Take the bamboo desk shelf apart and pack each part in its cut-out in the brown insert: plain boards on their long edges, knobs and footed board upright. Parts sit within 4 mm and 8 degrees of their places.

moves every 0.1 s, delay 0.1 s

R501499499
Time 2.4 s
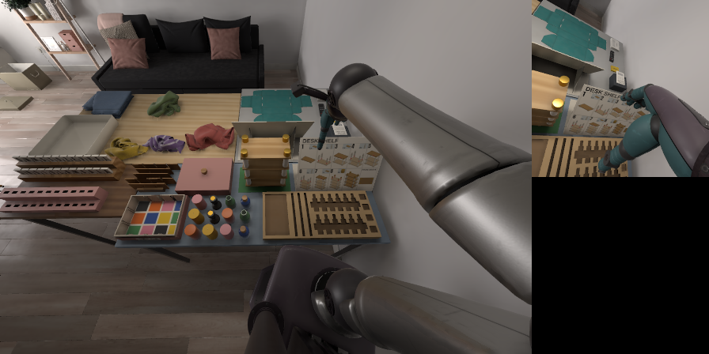C558 R542596352500600500538500593096t515488623i521606624m504606625r487607622l472604602e545526239

R499501503500498500500
R497504509500494500500
R493507517500489500500
R490510525500484500500
R486513530500479500500
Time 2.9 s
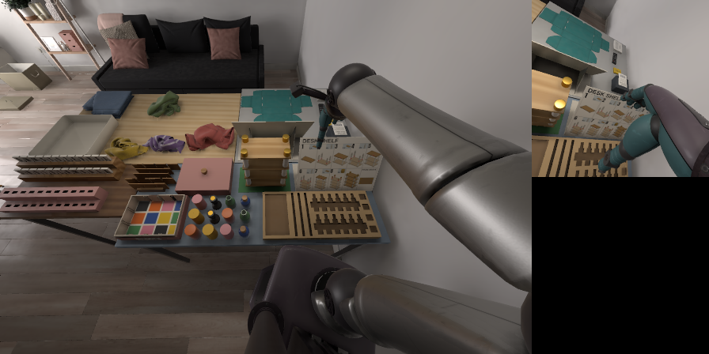C558 R541597354500600500533500594096t515488623i521606624m504606625r487607622l472604602e545526241

R485516533501477500500
R484518533501475501500
R484519532501475501500
R484519529501475501500
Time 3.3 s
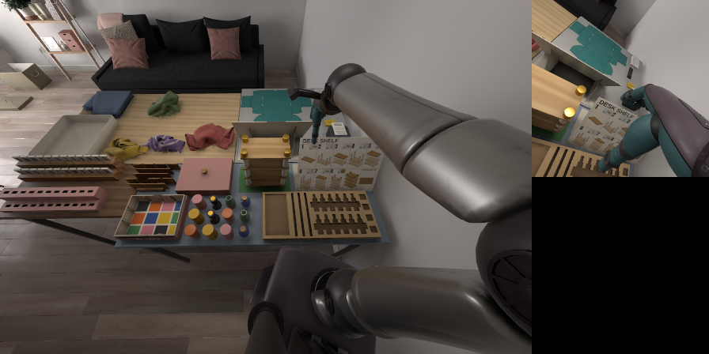C558 R537601363500600499513501599096t515488623i521606624m504606625r487607622l472604602e544526252

R484520526501475500500
R485521522501474500500
R484522518501474500500
R485523512501474500500
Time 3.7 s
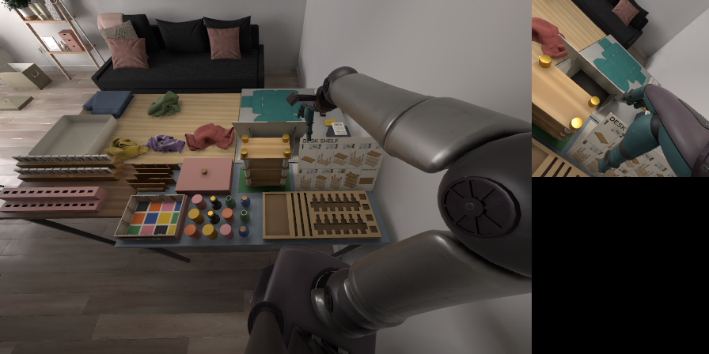C558 R535611373500600500481500598096t515488623i521606624m504606625r487607622l472604602e550530263

R485525506501474501500
R485528499500474501500
R486531494500474501500
R486535491501475500500
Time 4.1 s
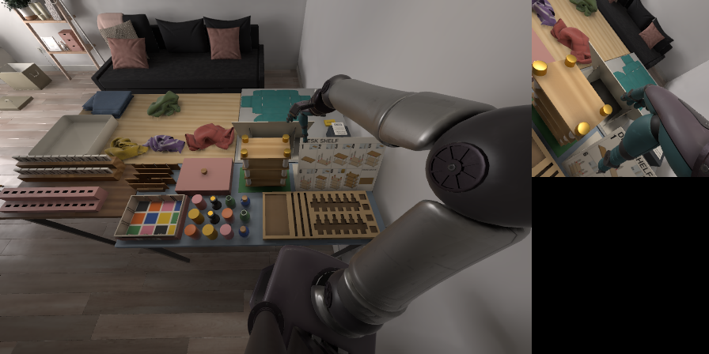C558 R530619376500600500454500589096t515488623i521606624m504606625r487607622l472604602e554533272

R487541490501476500500
R489542491501481500500
R493539494500487500500
R496529496500493500500
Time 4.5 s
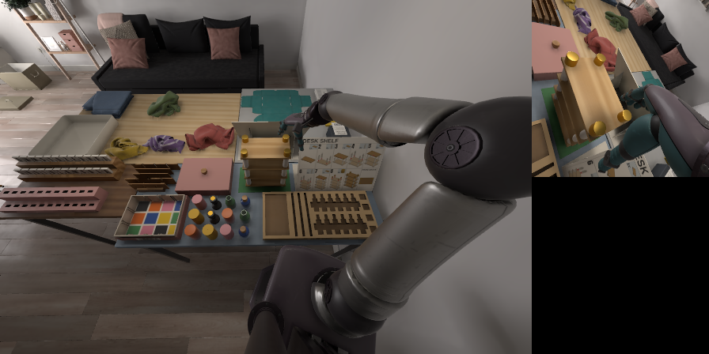C558 R525631374500600500432500574096t515488623i521606624m504606625r487607622l472604602e559536280

R498517497
hold
hold
hold
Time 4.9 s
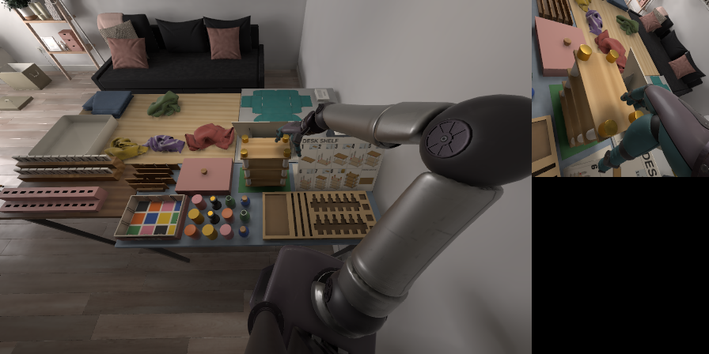C558 R524639373500600500428500569096t515488623i521606624m504606625r487607622l472604602e562539284

hold
hold
hold
R502498498
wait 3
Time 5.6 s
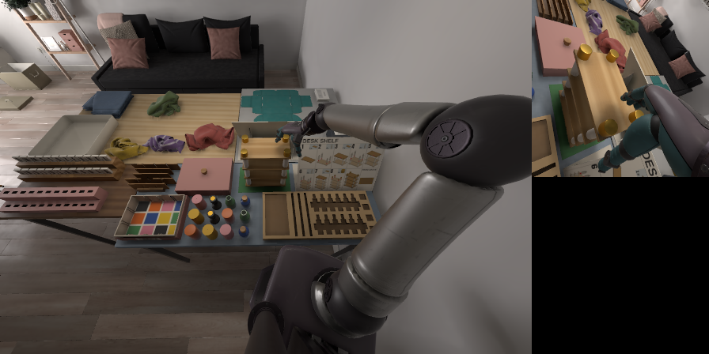C558 R524639373500600500428500569096t515488623i521606624m504606625r487607622l472604602e562539284

hold
R500499498
Ri501500500r500489501l500498501
Ri502500500m501500500r500458494l502476507
Rm502500500r502436467l506446496
Ri502500500m502500500r503448447l507438468
Rr502477454l504461454
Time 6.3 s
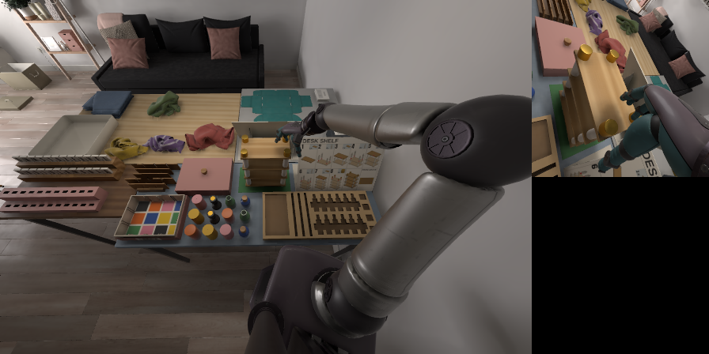C558 R524639373500600500428500569096t515488623i523605624m505606625r488564615l474578609e562539284

Rr501497475l502488462
Rr500500493
Rt500501500i500499500m500499500r500500497
R501504499t500512501i500485501m500488500l500500498
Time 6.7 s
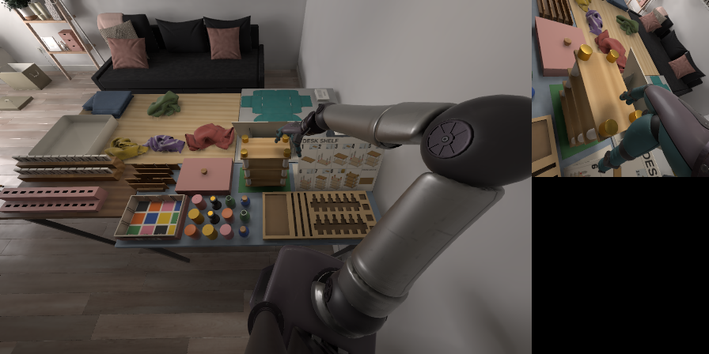C558 R524639373500600500428500569096t515488623i524605624m506606625r490540568l479539562e562539284

R501510499500499501500r500500499
R501515500t500514501i500487500m500488500
R501517499t500512500i500489500m500488500
R500513499t500513500i500488500m500488500
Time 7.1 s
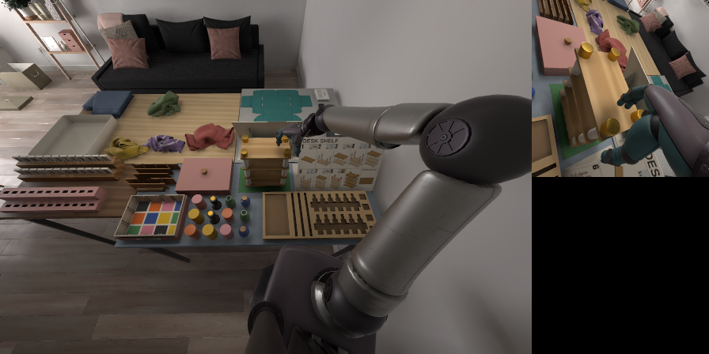C558 R524641373500600500428500569077t515500624i524590625m506594625r490540566l478539560e563540286

R500508498t500513500i500489500m500488500
Rt500505500i500495500m500490500
Rt500503500i500497500m500495500
Rt500503500m500496500
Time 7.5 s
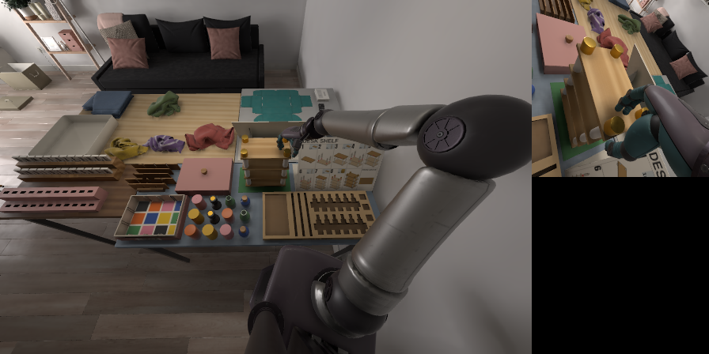C558 R524645373499600500427500569050t515514624i524578625m506580625r490540566l478539560e564541288

hold
Rt500508499i499495499m500495499r500500499l501500499
Rt500504500i500495500m500495500r500501500l501500500
Rt500504500m500495500r500501500
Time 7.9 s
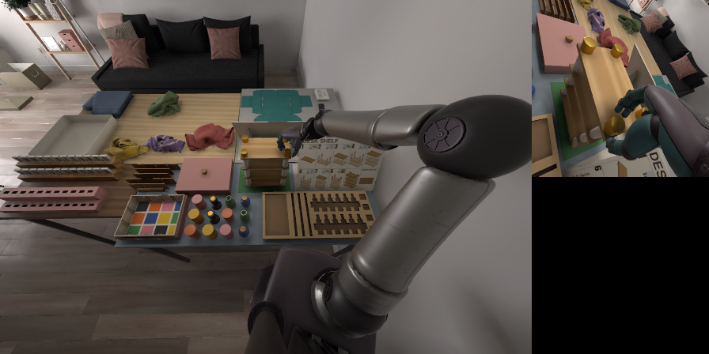C558 R524645373499600500427500569040t515519624i523574625m506575625r490540566l479539560e564541288

Rt500503500i500496500m500496500r500500501
Rt500504500i500495500m500495500
Rt500504500i500495500m500495500
Rt500504500i500496500m500495500
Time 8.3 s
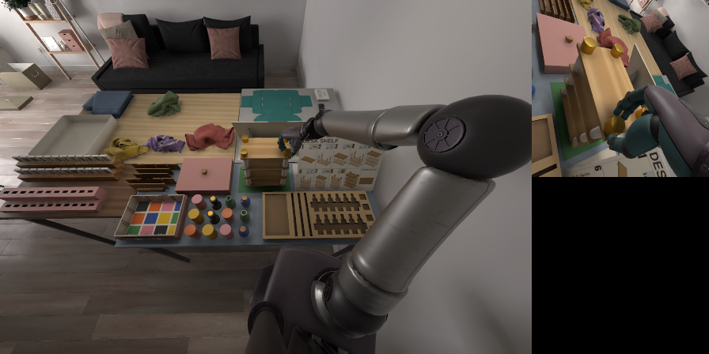C558 R524645373499600500427500569031t515523624i524569625m506569625r490540566l479539560e564541288

Rt500504500i500495500m500495500
Rt500504500i500495500m501500500
Rt500501500i500500499m500499500
Rt500506498i500498499m500497498r500500498l500500499
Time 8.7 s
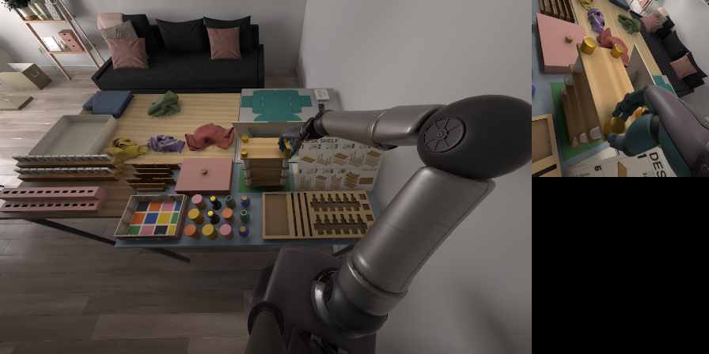C558 R524645373499600500427500569025t515525625i524565626m506566626r490540567l479539560e564541288

Rt501511497i499496498m500494497r500500497l500500497
Rt501510498i499496499m500495498l501500497
R501496499i499496499m500495499r500500497
R501492499r500500497l501501497
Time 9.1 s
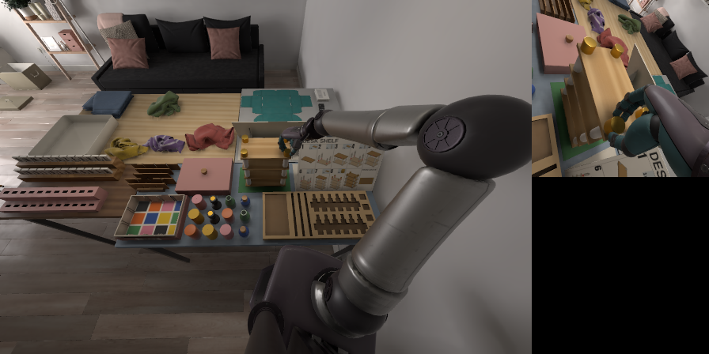C558 R524645373499600500427500569024t515527624i524565625m506565625r490540564l479539558e564541288

R502485497
R505479495500501500500t501510498i499495499m500494498r500500497
R517479488501502500500r500500497l500500498
R533485477500504500500l500500498
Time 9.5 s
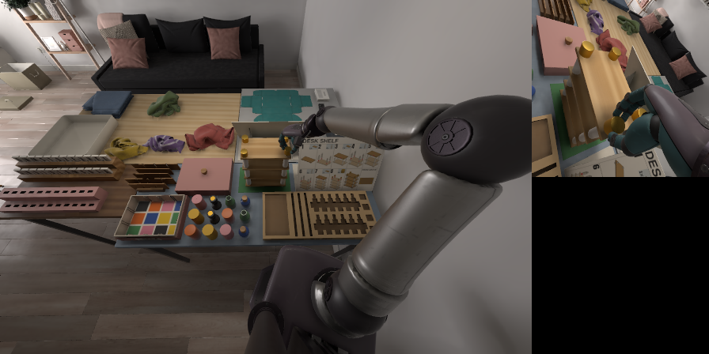C558 R525641373499600500428500569024t516527624i524565625m506565625r490540560l479540555e563540285

R547494468500505500500t500511497r500501497l500500498
R556503462500506500500l500501498
R559511459500506500500
R560516458500507500500r499501499e510493473
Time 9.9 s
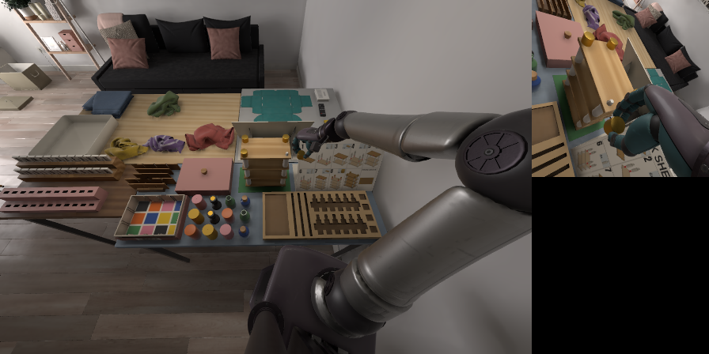C558 R539639364499600500432499573024t516527624i523565625m506565625r490541557l479540552e566536276

R561518458500507500500t500512497i499494499l500501499
R561520458500508500500
R561521458499509500500m500493498r500501499
R560523458499510500500t501512497
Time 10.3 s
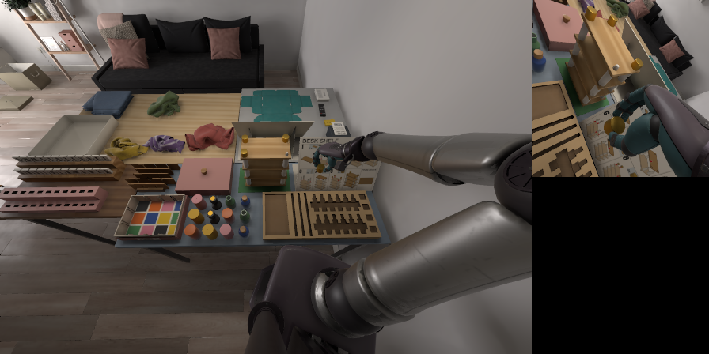C558 R559645351499600501438499578023t515527624i523565625m506565625r490542557l478542551e570534268

R559524458500511500500t501513497m499493497r500502499
R559525458500513500500
R559525459500514499500
R559526459500515499500
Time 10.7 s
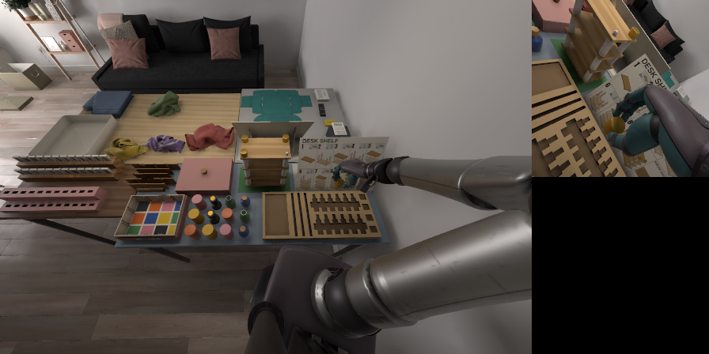C558 R573651339499600501449499586023t515527624i523565625m505565625r490543556l478542551e571532263

R558527460499516499500
R558529460499517500500
R557530460500517500500
R557532461500518500500
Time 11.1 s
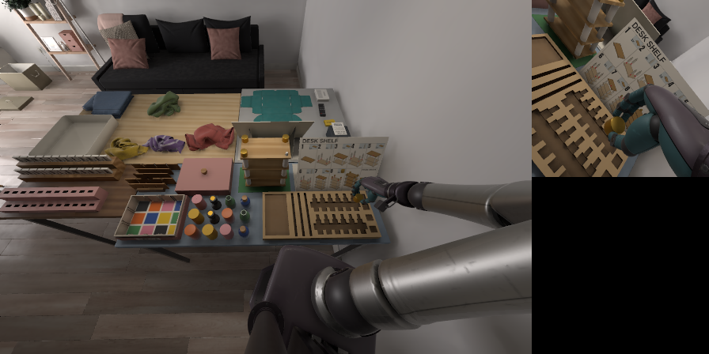C558 R592659326499600500464500593023t515527624i523565625m505565625r490543556l478542551e579535259

R555536463500518499500
R553541465500518499500
R549548470500516500500e551535483
R544554474500514500500
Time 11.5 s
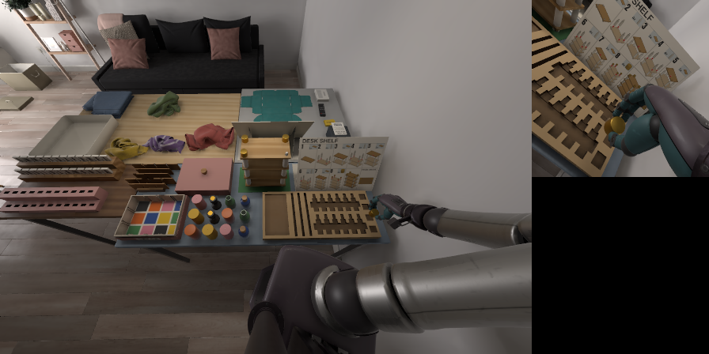C558 R610671315500600501483499599023t515527624i523565625m505565625r490543556l478542551e592541254

R536558482500512500500
R528561488499509499500
R518555495500506499500
R510546499
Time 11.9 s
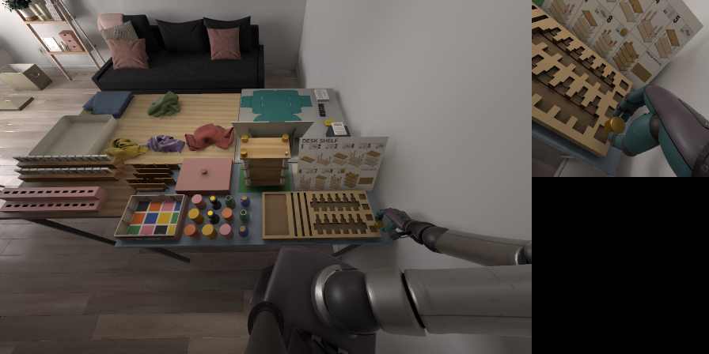C558 R620690309499600500497500600023t515527624i523565625m505565625r490543556l478542551e608556248

R504531501
R502517501
hold
hold
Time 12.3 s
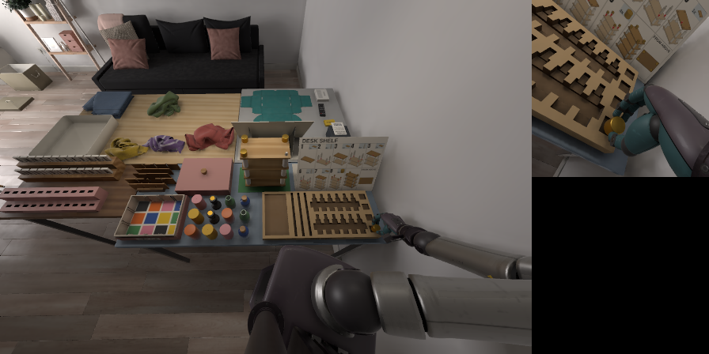C558 R622700309500600500498500600023t515527624i523565625m505565625r490543556l478542551e618570242

hold
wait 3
R498499500
R497499500
hold
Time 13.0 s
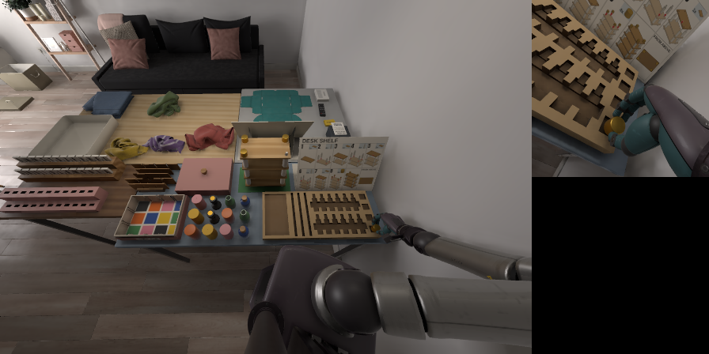C558 R622700310500600501498499600023t515527624i523565625m505565625r490543556l478542551e618571241

hold
hold
hold
R500500500500500501500
R500501500500500504500
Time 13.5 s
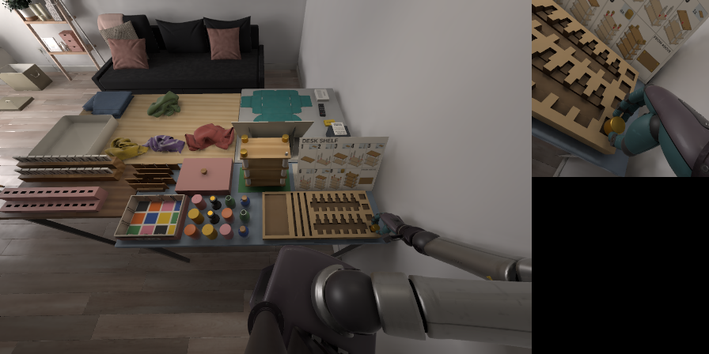C558 R622700310500600501498499600023t515527624i523565625m505565625r490543556l478542551e618571241

R500502500
R499504500500500503500
R499506499
R499507499
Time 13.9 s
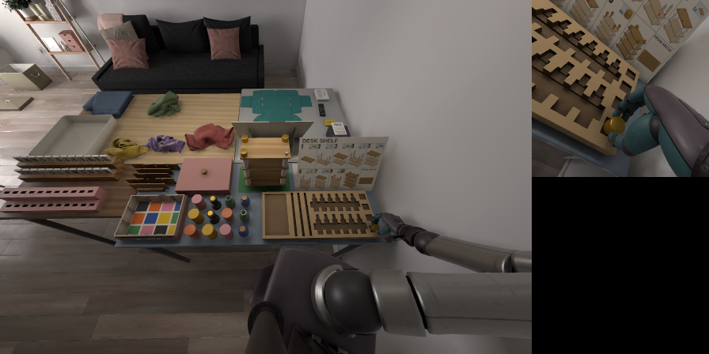C558 R622701310497600501498499600023t515527624i523565625m505565625r490543556l478542551e618570245

R499507499t500513497i500493498m501494498e504507501
R499506500
hold
hold
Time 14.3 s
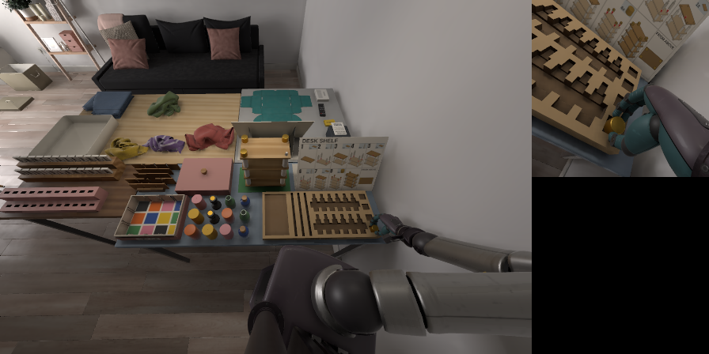C558 R622703310496600501499499600023t515527624i524565625m506565625r490543556l478542551e619572245

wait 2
Rt500507498i499497499m500497499
Rt501500500i500499500m500499500
Rt500498500i500502500m500502500
Rt500496500i500504500m500504500
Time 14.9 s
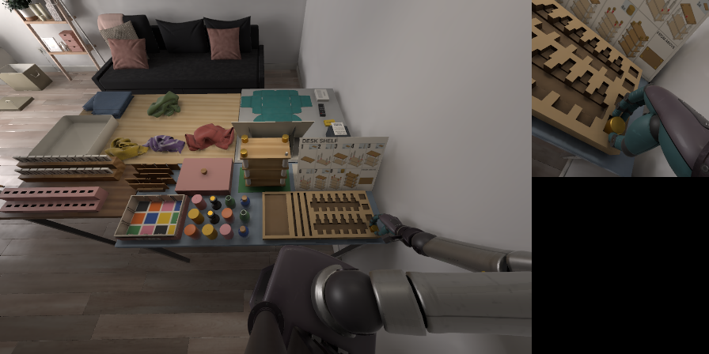C558 R623704310496600501498499600025t515525624i524565625m507566625r490543556l478542551e621573246

Rt500494500i500508500m500508500r500499502l500499501
Rm500507500r500496504l501497503
R499499499t500498500i499504500m500504500r500499505l501498505
Rr500499503
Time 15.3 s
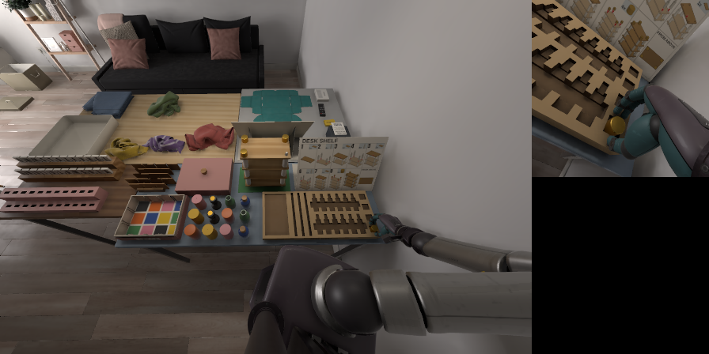C558 R622704310496600501499499600038t515520624i525573625m507573625r490541558l479540553e619573245

R499493499r500501505l500500502
R499482500l500500502
R496468501500499500500
R490453504500498500500r500500502l500500502
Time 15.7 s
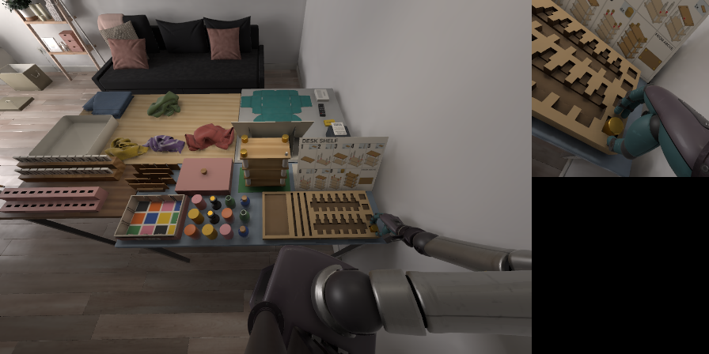C558 R621701310496600501499499600038t515520624i523573625m507574625r490541564l478539556e618571246

R480444508500496500500l500500502
R469440513500493500500r500499501
R458443517500491500500r500499501l501500502
R450449520500489500500e447454520
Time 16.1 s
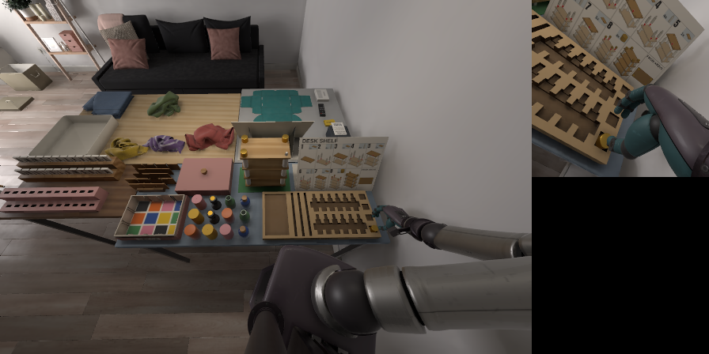C558 R615684313496600501494499600038t515520624i523573625m507574625r490541565l478539559e607555251

R444455522500487500500
R440461524500486499500
R437465525500486499500
R435469526500486499500
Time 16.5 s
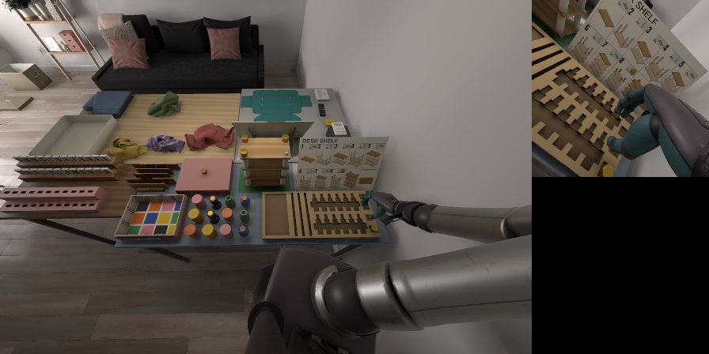C558 R600670321497600500479499598038t515520624i523573625m507574625r490540566l479539560e593542257

R434471526500486500500
R434473526500486500500
R433474526501486500500
R433475526501487500500
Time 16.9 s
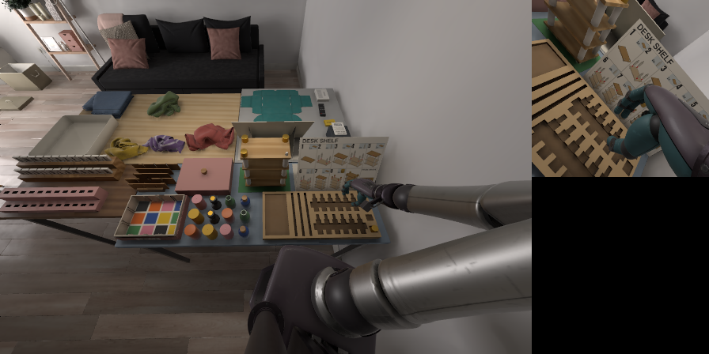C558 R579660329498600499464500593038t515520624i523573625m507574625r490540566l479539560e579535260

R433475527501487500500
R433476527500488500500
R433476527500489500500
R433477527500490500500
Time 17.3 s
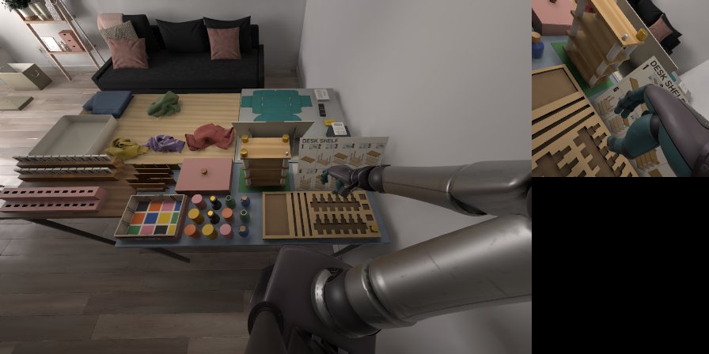C558 R558653338499600499452500588038t515520624i523573625m507574625r490540566l479539560e569532262

R433477527501490500500
R433477527501491500500
R433477527501491500500
R432478527501492500500
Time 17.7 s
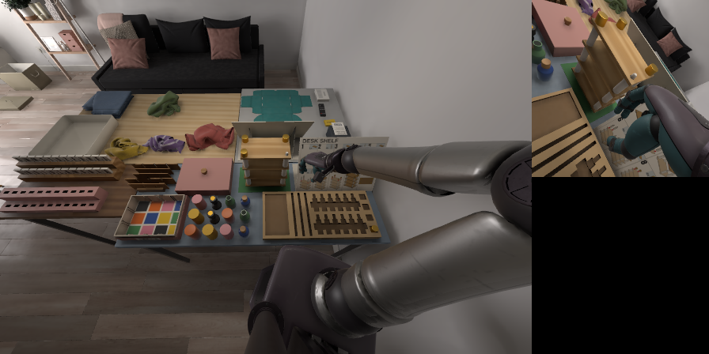C558 R537646347499600499443500582038t515520624i523573625m507574625r490540566l479539560e561530266

R432479527501493500500
R432480527500494500500
R432480527500494500500
R432481527500494500500
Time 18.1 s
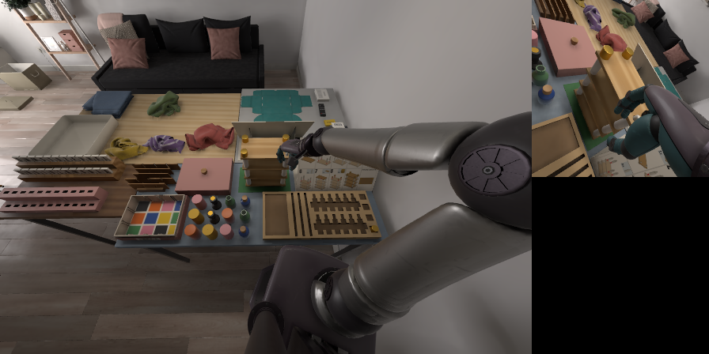C558 R519642356500600499436500577038t515520624i523573625m507574625r490540566l479539560e559533271

R432483527501495500500
R432484528501495500500
R433488527501495500500
R435492526501495500500
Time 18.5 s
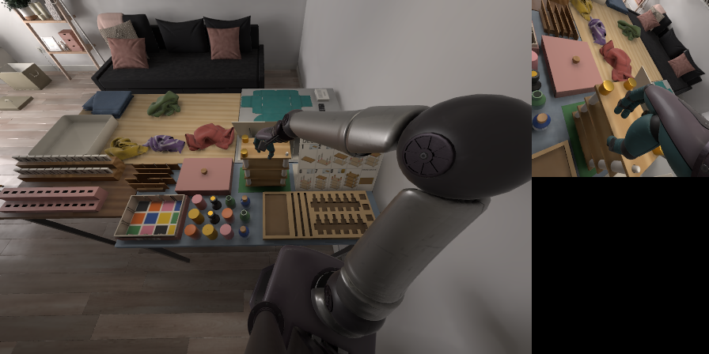C558 R498636365500600499431500573038t515520624i523573625m507574625r490540566l479539560e550535279

R444501522501496500500e467516527
R458510516
R474513509
R487510504
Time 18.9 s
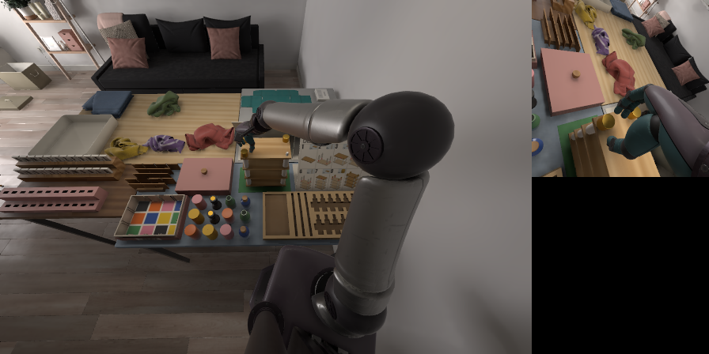C558 R481637372500600500428500570038t515520624i523573625m507574625r490540566l479539560e540540287

R495504501
R499501499500499500500
hold
hold
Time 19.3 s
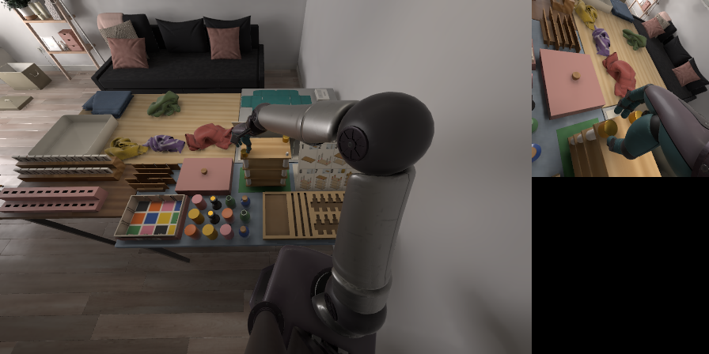C558 R478639373500600500428500569038t515520624i523573625m507574625r490540566l479539560e538542290

hold
R501506498t500497500i500503500m500503500
R501512498
R501516498
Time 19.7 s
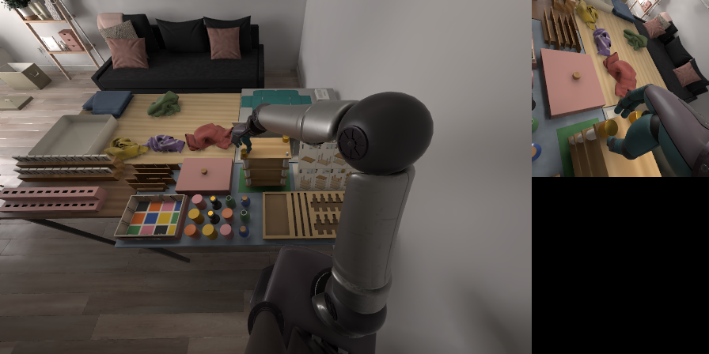C558 R478640373500600500428500569040t515519624i523574625m507575625r490540566l479539560e538542290

R501515499
R501511499
hold
hold
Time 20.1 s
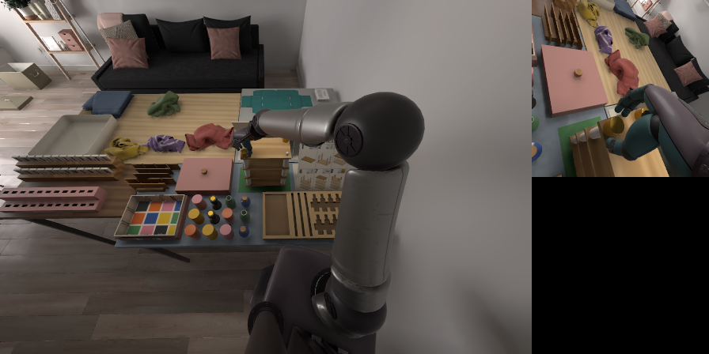C558 R478645373500600500428501569044t515518624i523576625m507576625r490540566l479539560e538543293

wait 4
R502499498
hold
hold
hold
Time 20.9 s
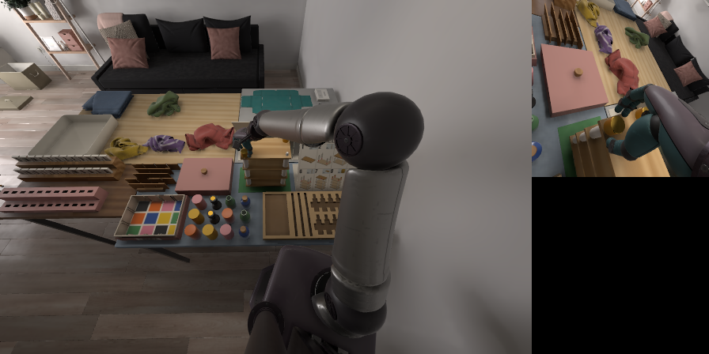C558 R479645373500600500428500569044t515518624i523576625m507576625r490540566l479539560e538543293

hold
Rt500506500i500495500m500495500
hold
Ri500495500m500495500
Rt500504500i500495500m500495500
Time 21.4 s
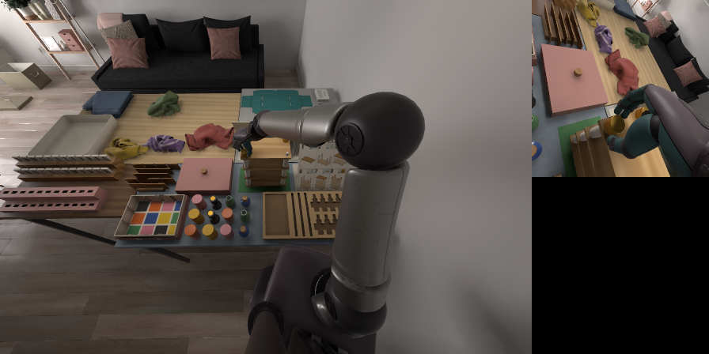C558 R479645373500600500428500569035t515522624i523572625m507572625r490540566l479539560e538543293

Rt500504500i500495500m500495500
Ri500495500m500495500
Rt500504500i500495500m500495500
Rt500499500i501500500m500495500
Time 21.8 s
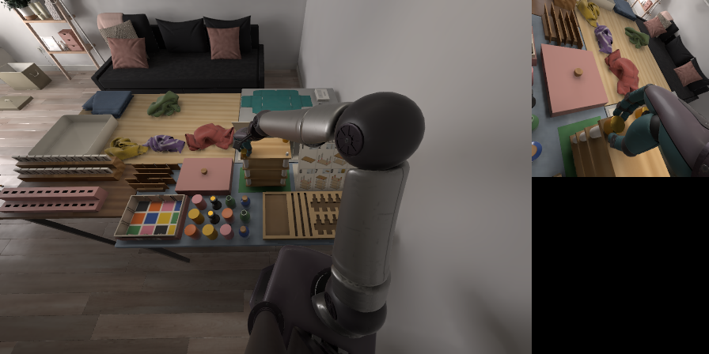C558 R479645373500600500428500569026t515525624i524567626m507567625r490540566l479539560e538543293

Rt500501500i500499500m500499500
Rt501507499i499496499m500498499l500500499
Rt501513497i499494498m499496498r500500497l500500497
Rt501512497
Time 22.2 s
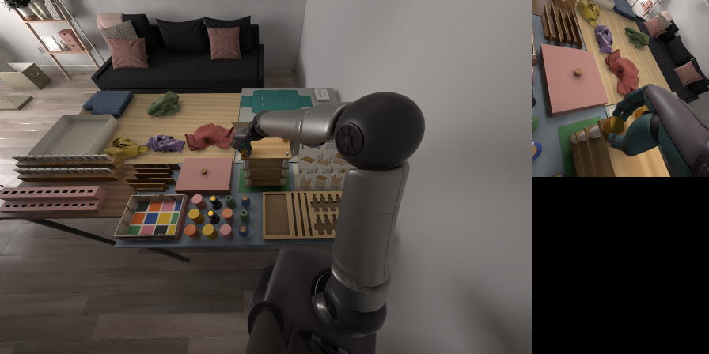C558 R479645373500600500428500569025t515526625i524566626m507565626r490540566l479539559e538543293

R501497498i499493498m500495498r500500497l501500497
R501492498m500494498r500500497l501501497
R502486498
R504480497501501500500t501511497r500500497l500500498
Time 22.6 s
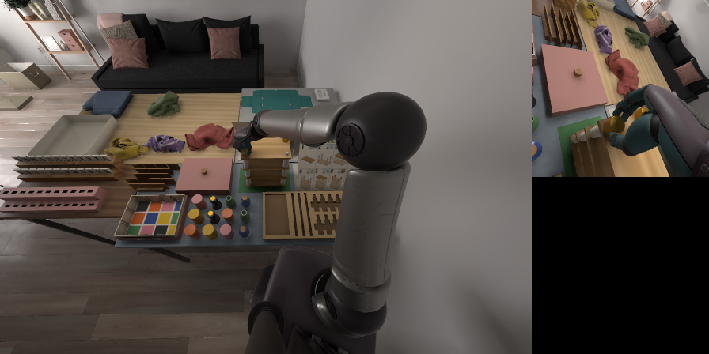C558 R479644372500600500428500569023t515527624i524566625m506564625r490540562l479540555e538543293

R515479493500502500500t501512497r500500497l500500498
R530482488500505500500l500500498
R547489482500507501500t501513497r500501497l500501498
R558497478500509501500l500501498
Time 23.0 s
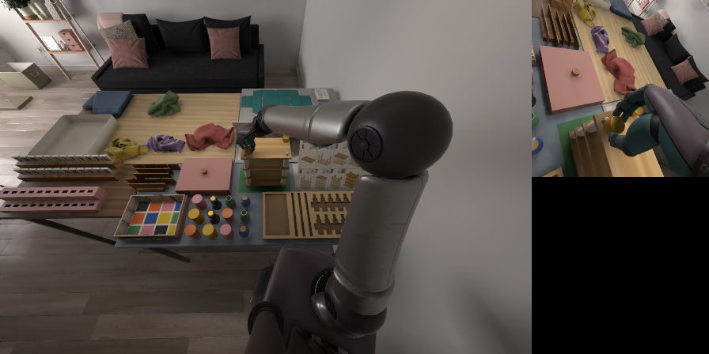C558 R484638371500600500430500571023t515527624i524566625m506564625r490540558l479540553e541540288

R564504475500510500500
R566508474500510500500i499492499r499501499l500501499
R567511474500510500500t501514497m500494498
R567513474500510500500i499492498r499502499
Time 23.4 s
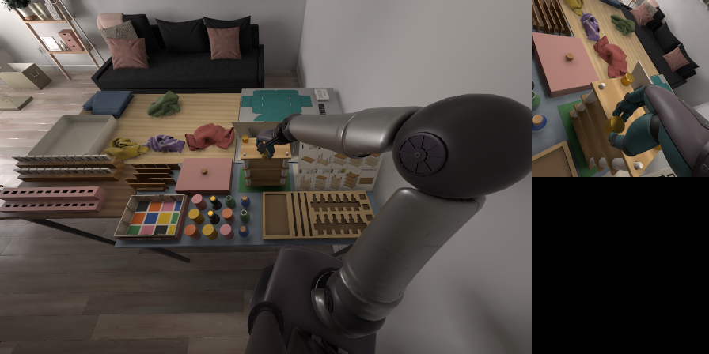C558 R504639364500600500438499578023t515527624i524566626m506564625r490541556l478541551e549535279

R567515474500511499500
R567516474500512499500
R567516475500513499500t501515496
R567517474499514500500e521497482
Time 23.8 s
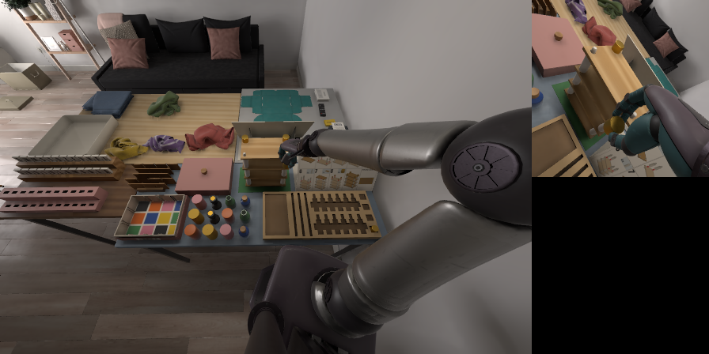C558 R525644356500600501448499585023t515527624i524565626m506564625r490543556l478542551e558533272

R567517474499515500500e522499483
R566517474500516500500e524500483
R566518474500518500500
R566519474500519500500
